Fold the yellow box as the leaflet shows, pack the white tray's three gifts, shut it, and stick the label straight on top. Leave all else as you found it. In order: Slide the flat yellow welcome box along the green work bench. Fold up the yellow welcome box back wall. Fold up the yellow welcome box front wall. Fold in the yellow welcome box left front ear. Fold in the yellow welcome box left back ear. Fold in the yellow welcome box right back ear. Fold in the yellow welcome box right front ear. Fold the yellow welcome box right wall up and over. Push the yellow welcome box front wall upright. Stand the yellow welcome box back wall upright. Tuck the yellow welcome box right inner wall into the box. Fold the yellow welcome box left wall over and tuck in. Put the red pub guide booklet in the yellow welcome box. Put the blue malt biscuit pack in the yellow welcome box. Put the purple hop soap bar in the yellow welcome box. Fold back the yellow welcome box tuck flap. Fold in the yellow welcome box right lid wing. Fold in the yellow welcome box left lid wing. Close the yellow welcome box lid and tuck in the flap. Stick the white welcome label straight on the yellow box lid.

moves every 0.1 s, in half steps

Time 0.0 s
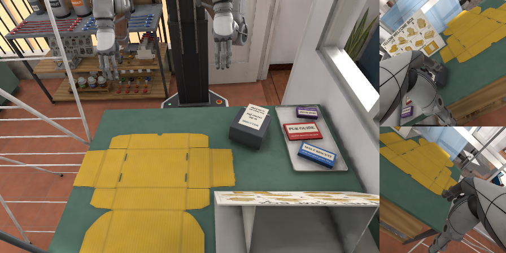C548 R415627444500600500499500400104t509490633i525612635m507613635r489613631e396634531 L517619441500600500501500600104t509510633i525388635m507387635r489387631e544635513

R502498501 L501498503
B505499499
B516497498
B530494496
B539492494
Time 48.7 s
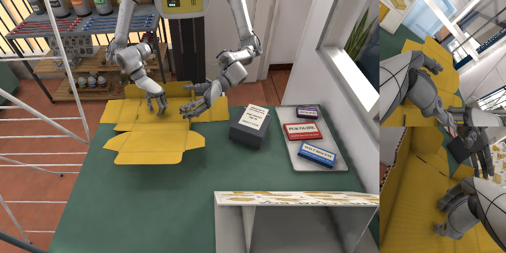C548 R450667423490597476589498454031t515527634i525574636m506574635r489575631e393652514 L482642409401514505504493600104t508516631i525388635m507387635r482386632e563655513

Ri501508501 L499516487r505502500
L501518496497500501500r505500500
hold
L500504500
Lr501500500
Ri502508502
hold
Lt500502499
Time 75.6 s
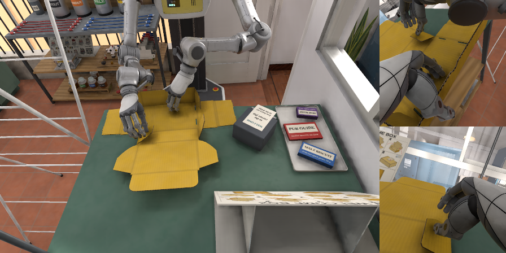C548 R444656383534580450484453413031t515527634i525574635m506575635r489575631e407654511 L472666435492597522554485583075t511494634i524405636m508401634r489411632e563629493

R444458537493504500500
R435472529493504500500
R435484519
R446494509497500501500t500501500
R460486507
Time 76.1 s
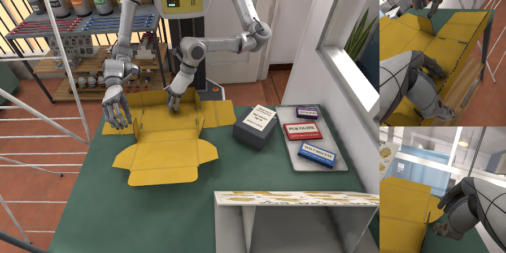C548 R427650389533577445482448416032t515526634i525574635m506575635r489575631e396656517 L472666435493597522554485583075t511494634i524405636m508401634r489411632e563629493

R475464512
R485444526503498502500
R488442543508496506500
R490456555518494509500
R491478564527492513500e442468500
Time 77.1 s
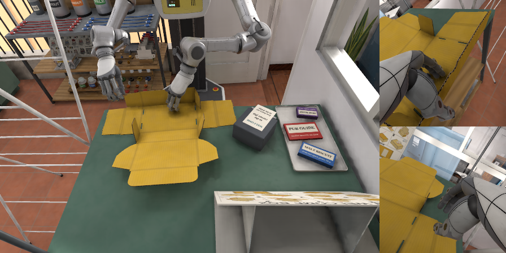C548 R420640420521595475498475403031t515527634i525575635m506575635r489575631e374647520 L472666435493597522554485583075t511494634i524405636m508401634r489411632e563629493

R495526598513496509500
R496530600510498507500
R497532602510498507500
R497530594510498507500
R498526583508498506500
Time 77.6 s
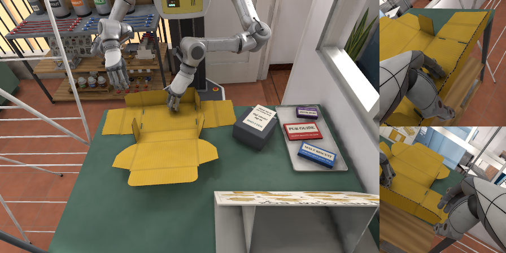C548 R418648446515597482501482402031t515527634i525575635m506575635r489575631e366653536 L472666435493597522554485583075t511494634i524405636m508401634r489411632e563629493

R499518559
R500510529504500501500
R501502506504500501500
R503500499
hold
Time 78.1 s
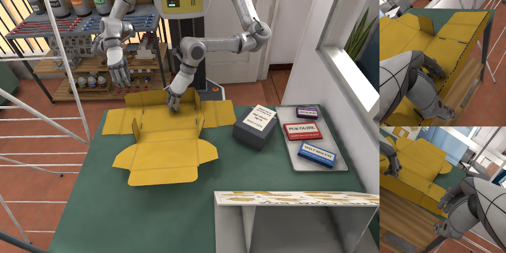C548 R418650451514598485501484401031t515527634i525575635m506575635r489575631e364655541 L472666435493597522554485583075t511494634i524405636m507401634r489411632e563629492

hold
R503520495497500501500
R506542487496500499500
R506554484496500499500
R508548481496500499500
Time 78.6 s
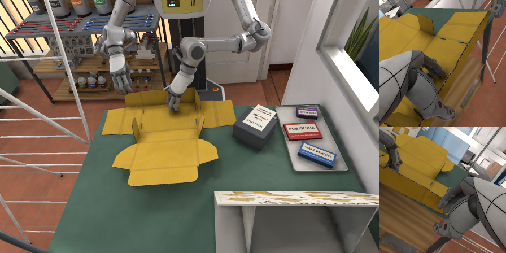C548 R418657449515597483501482402031t515527634i525575635m506575635r489575631e366658544 L472666435493597522554485583075t511494634i524405636m507401634r489411632e563629492

R506532463
R505512441
R512502436 Lt499504500i500494500m499497502r500487500
R517498442m500501501 Lm499498502r500488500
R525496452 Lt499504499i500495499m499496502r500487500
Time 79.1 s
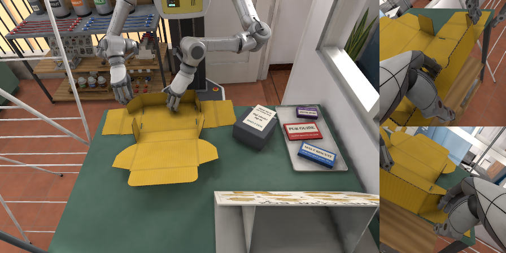C548 R421661436515597482501482402031t515527634i525573635m506575635r489575631e371657536 L472666435493597522553485583081t511497634i525400636m507400634r489406632e563629493

R533496462i500502501 Li500498500r499488499
R541496474i500503501 Lm498497503r499488499
R545494487 Lt500501500r499489499
R546494499m500500499e524500482 Lm498496503r499491500
R545494508e521502487 Lr499495500
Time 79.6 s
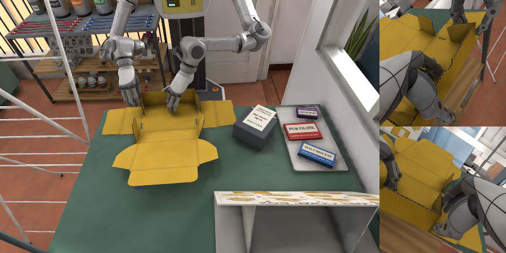C548 R431660430515597482501481402032t515527634i525575636m506575636r489575631e379657529 L472666436493597522554485583085t510500633i525398636m507400635r489394631e563629493

R539498517 Lr499497500
R537500520i500501500 Lm498495502r499499500
R531502523 Lm498494502
R525502524t500501500 Lr500501500
R519504522i500499500
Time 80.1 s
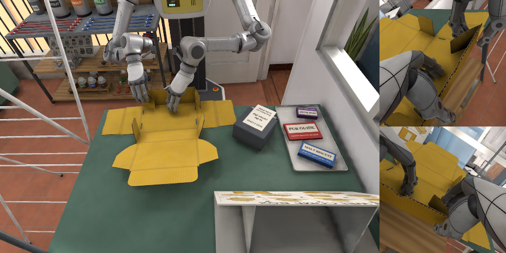C548 R440660436515597481501481402033t515527634i525577636m506575635r489575631e383660529 L472666436493597522554485583085t510500634i525398636m507400635r488394631e563629493

R514504519 Lm498493502r500502500
R507502512 Lr500503500
R502500504i500498499 Lm498492502r500503501
hold
Ri500497499 Lm498492502r500501500
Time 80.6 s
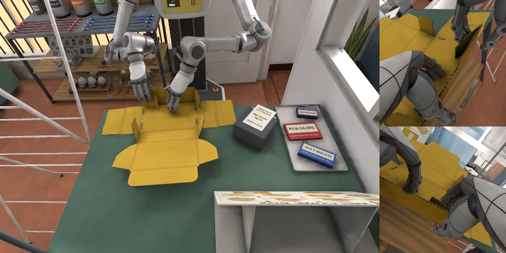C548 R441660438515597482501481402032t515527634i525576635m506575635r489575631e384661530 L472666436492597522554485583085t510500634i525398636m507400635r488396631e563629493

Ri500498500 Lm498491502
Ri500498500 Lt500499501r500502500
Ri500498500 Lm498490502r500501500
R500500500
Ri500498500 Lm498490502
hold
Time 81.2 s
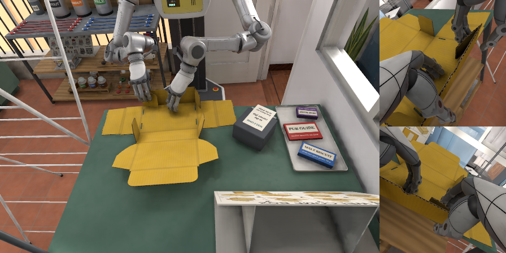C548 R441660438515597482501481402032t515527634i525575636m506575635r489575631e384661530 L472666436492597522554485583085t510500634i525398636m507399635r488398631e563629493

Lm498490502
Lt500498500m498489502
R495498497t499496500i500502500m500504500r500504500
R489496491i500504500
R481494482 Lt500499499
R471492476i500502499
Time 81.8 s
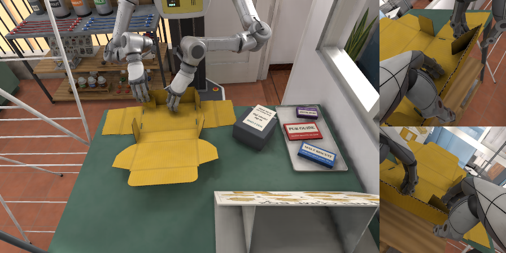C548 R439660437515597482501481402039t514523634i525578636m506578635r489579631e382660530 L472666436492597522554485583084t510499634i525398636m507399635r488398631e563629493

R461492476t500499500r500501500 Lm498488501
R453494481 Lt500501500
R453494491
R457488496 Lm497487501
R462484506496518495500 L504520501512504496500
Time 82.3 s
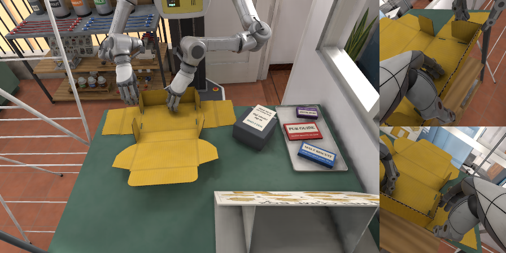C548 R428657432515597482501481402041t514522634i525580635m506579635r489580631e376656530 L472666436492597522554485583085t510499633i525398636m506399635r488398631e563629493

R462484518491550484500 L508516498518510498500
R467490524487562479500 L512512496524516499500m498486501
R477496521488554482500e543542529 L513510494527520499500
R482500517487544487500e537532524 L514508493527522499500
R483504515486540488500e538530525 L512506493524520499500t500500501r500499500
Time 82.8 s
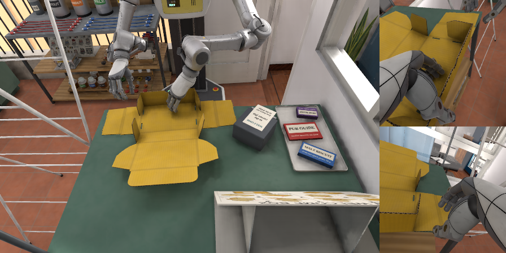C548 R419655436518592465457475413041t514522634i525580635m506579635r489580631e384666538 L474664434495593536566476571086t510500633i525398636m506397636r489398631e561624489

R483504515484540487500e542530528 L510508499520514499500m498488500
R483506515486538486500 L506510506m498489500
R483506515483536486500 L503512514
R483510515481536485500 L503512521m499492500r500500501
R483512515481536485500 L504512527m500494500
